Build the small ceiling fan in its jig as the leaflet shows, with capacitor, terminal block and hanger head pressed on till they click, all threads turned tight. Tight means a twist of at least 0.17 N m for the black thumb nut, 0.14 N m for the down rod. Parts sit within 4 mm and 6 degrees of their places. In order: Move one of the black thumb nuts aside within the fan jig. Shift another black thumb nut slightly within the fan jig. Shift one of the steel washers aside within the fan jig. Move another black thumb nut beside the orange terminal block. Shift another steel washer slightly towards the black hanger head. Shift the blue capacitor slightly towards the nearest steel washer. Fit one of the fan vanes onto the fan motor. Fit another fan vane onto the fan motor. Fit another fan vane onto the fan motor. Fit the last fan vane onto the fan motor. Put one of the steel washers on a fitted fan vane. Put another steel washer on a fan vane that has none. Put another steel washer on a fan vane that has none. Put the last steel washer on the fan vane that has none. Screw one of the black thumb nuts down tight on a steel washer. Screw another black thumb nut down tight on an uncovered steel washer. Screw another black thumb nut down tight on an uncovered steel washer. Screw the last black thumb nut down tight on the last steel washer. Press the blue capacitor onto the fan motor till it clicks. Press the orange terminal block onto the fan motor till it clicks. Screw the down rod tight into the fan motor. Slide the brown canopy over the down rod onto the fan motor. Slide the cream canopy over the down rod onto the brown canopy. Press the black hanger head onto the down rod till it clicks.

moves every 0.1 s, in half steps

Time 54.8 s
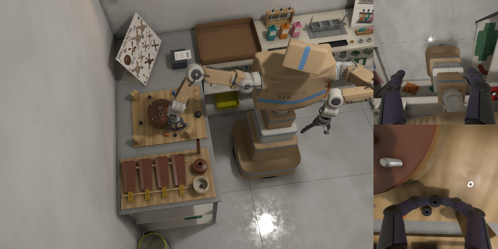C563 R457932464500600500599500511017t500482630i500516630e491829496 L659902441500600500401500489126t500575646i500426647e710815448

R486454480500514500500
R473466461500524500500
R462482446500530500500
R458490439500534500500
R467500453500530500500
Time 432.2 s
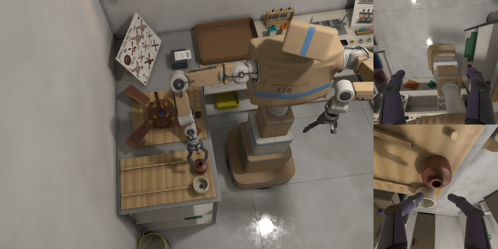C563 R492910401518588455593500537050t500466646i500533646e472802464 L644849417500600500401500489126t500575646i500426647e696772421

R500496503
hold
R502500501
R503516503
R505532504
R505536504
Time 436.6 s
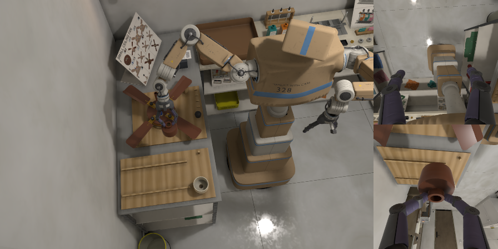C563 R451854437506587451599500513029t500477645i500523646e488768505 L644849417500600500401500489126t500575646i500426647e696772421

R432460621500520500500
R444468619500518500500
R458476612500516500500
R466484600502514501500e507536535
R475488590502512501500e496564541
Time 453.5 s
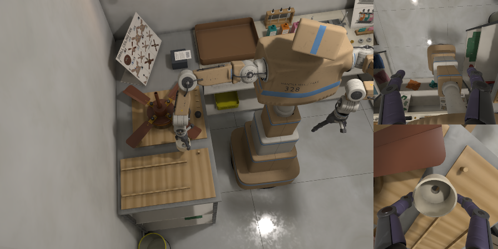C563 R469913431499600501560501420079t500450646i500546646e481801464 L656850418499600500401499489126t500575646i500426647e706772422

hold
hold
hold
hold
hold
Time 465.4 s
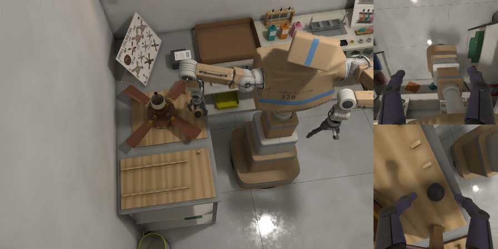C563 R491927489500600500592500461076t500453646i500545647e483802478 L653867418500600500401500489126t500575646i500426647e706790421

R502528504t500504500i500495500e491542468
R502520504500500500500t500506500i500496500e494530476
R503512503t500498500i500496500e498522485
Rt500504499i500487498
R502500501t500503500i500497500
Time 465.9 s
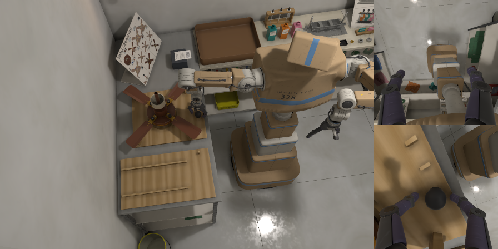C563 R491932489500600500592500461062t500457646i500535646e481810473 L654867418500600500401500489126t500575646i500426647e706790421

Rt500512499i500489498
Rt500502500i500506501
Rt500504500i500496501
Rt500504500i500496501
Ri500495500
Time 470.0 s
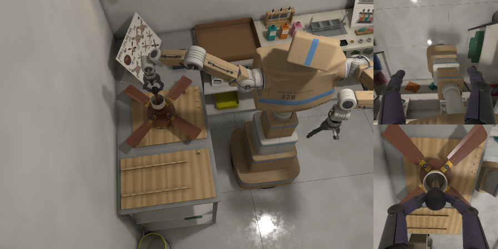C563 R432862491500600500599500512029t500476645i500522646e493779479 L654867418500600500401500489126t500575646i500426647e706790421

R500502503
hold
hold
hold
hold
R504496501
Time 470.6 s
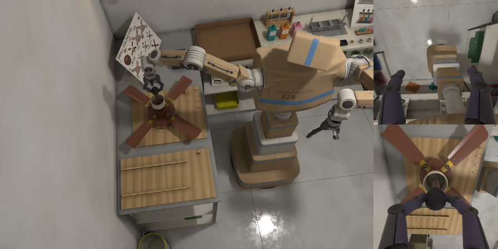C563 R432862492500600500599500512029t500476645i500522646e493779479 L654867418500600500401500489126t500575646i500426647e706790421

R504496501
hold
R503496503
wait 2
R503500503
R502504504
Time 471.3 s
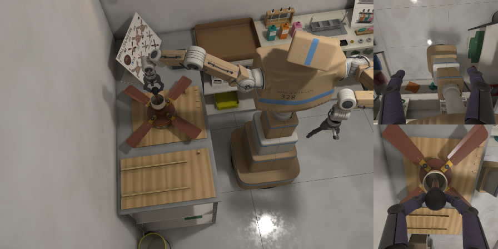C563 R432862491500600500599500512029t500476645i500522646e493779479 L654867418500600500401500489126t500575646i500426647e706790421

R502508504
R502508504
R503508503
R503508503
R503508503
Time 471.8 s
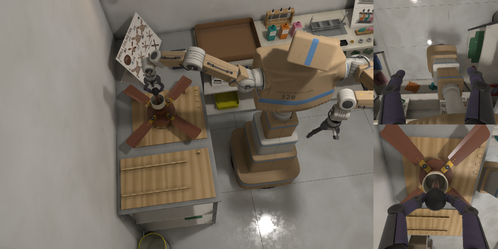C563 R432865492500600500599500511029t500476645i500522646e492780479 L654867418500600500401500489126t500575646i500426647e706790421

R503496503
hold
R502498501
hold
hold
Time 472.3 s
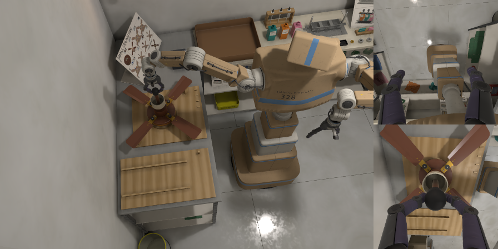C563 R432865492500600500599500512029t500476645i500522646e492780479 L653867418500600500401500489126t500575646i500426647e706790421

hold
R503494503
R503492503
R503492503
R504492501
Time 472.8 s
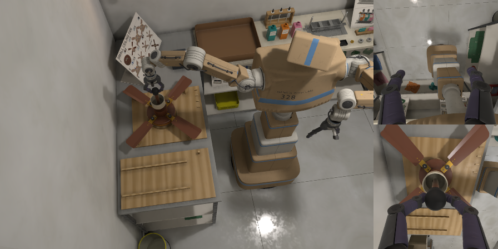C563 R432864492500600500599500512029t500476645i500522646e492779479 L653867418500600500401500489126t500575646i500426647e706790421

hold
R502496501
hold
hold
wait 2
R503500503i500462480
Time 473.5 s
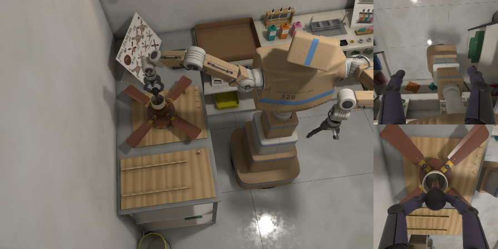C563 R432864491500600500599500512029t500476645i500522646e492779479 L654867418500600500401500489126t500575646i500426647e706790421

R503504503
R503508503
R503508503
R503496503
hold
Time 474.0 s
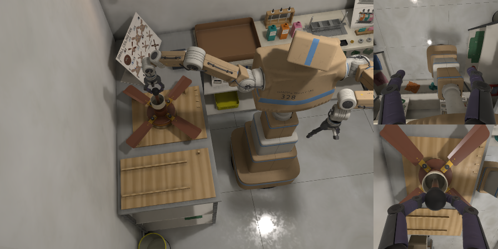C563 R432864492500600500599500512029t500476645i500521646e492780479 L654867418500600500401500489126t500575646i500426647e706790421

hold
hold
hold
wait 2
R503496503
R503492503
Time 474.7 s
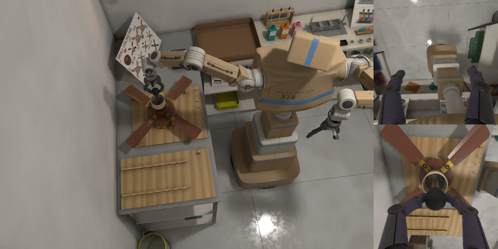C563 R432865492500600500599500512029t500476645i500521646e492779479 L653867418500600500401500489126t500575646i500426647e706790421

hold
hold
R503496503
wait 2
R503498503
R503504503
R502508501
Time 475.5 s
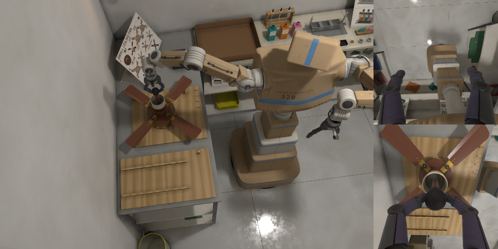C563 R432864492500600500599500512029t500476645i500521646e492779479 L654867418500600500401500489126t500575646i500426647e706790421

R502508501
R502510501
R502496501
hold
hold
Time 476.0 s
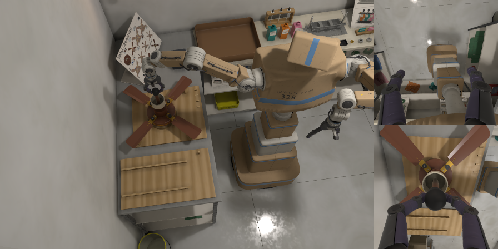C563 R432865492500600500599500512029t500476645i500521646e492780479 L653867418500600500401500489126t500575646i500426647e706790421

hold
hold
hold
R503494503
R503490503
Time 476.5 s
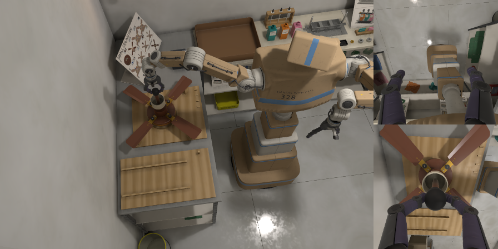C563 R432865492500600500599500512029t500476645i500521646e492780479 L653867418500600500401500489126t500575646i500426647e706790421

R503490503
R503492500
R503494500
hold
hold
R503498503
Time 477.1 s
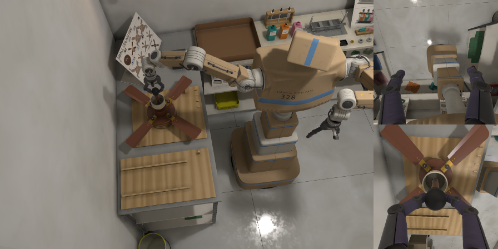C563 R432864491500600500599500512029t500476645i500521646e493779479 L653867418500600500401500489126t500575646i500426647e706790421

R503504503
R503508503
R503508503
R503508503
R502510504
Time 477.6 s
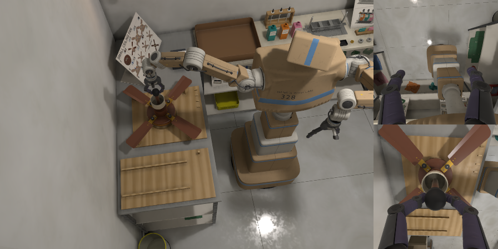C563 R432866491500600500599500512029t500476645i500521646e492780479 L653867418500600500401500489126t500575646i500426647e706790421

R502510504
R503508503
R503506503
Rt500521492i500465482
R503496503t500522492i500463481
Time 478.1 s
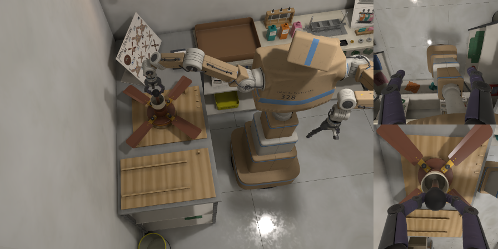C563 R432868491500600500599500512029t500476645i500521646e491781479 L654867418500600500401500489126t500575646i500426647e706790421

Rt500524491i500462479
hold
Ri500462480
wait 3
R502502504
R503508503
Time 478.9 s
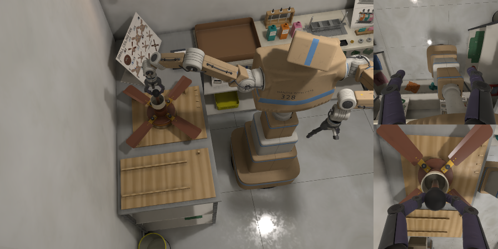C563 R432868491500600500599500512029t500476645i500521646e491781479 L654867418500600500401500489126t500575646i500426647e706790421

R503512503
R503514503
R503516503
R503518503
R503520503t500525490i500464482
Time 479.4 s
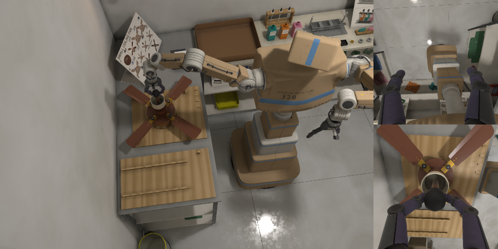C563 R432869491499600500599501512029t500475645i500521645e491782479 L654867418500600500401500489126t500575646i500426647e705790421

R503520503
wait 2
R503510503t500518494i500473489
R503502503t500505499i500491498
R502502504t500499500i500501500
R503500503t500497500i500503500
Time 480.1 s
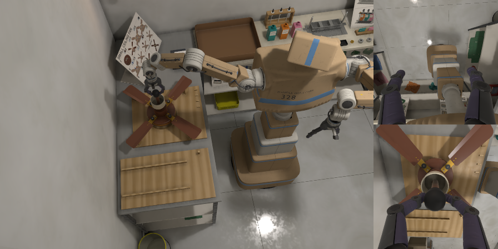C563 R432869491500600500599500512032t500474645i500522645e491782479 L653867418500600500401500489126t500575646i500426647e705790421

R503496503t500495500i500505500
R503490503t500488501i500513501
R503478503t500492501
R504466501i500508501
R503450503
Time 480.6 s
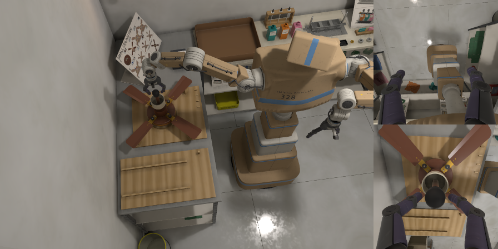C563 R432866491500600500599500512055t500463646i500535646e492780479 L653867418500600500401500489126t500575646i500426647e706790421

R505440504
R517440505
R534448506
R565454511
R593462515
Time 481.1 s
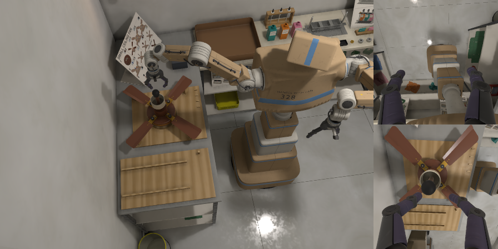C563 R439852492499600500599501512056t500463646i500536647e500769477 L653867418500600500401500489126t500575646i500426647e706790421

R602472514
R594484513500500497500e541466456
R575492512e517488454
R553496509e506498460
R526498507e500502482
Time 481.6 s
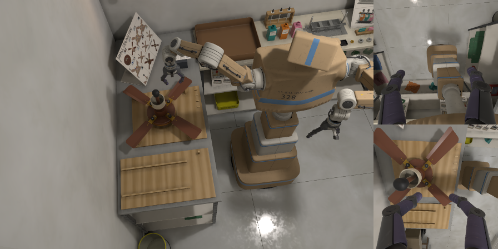C563 R461848495499600500599501512056t500463646i500536647e510760466 L654867418500600500401500489126t500575646i500426647e705789421

R512498505e498502496
Re497502500
hold
hold
hold
hold
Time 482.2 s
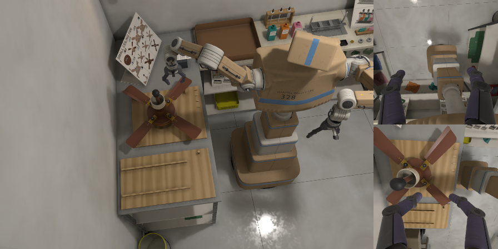C563 R462848495500600500599500512056t500463646i500536647e510760465 L654867418500600500401500489126t500575646i500426647e706790421

R502498504
hold
R502498504
hold
hold
hold
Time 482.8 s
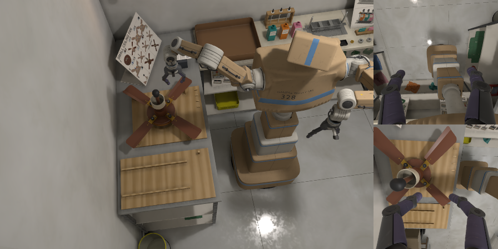C563 R462848495500600500599500512056t500463646i500536647e510760465 L654867418500600500401500489126t500575646i500426647e706790421

hold
hold
hold
hold
hold
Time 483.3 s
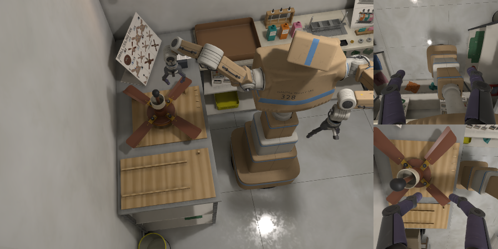C563 R462848495500600500599500512056t500463646i500536647e510760465 L654867418500600500401500489126t500575646i500426647e706790421

done
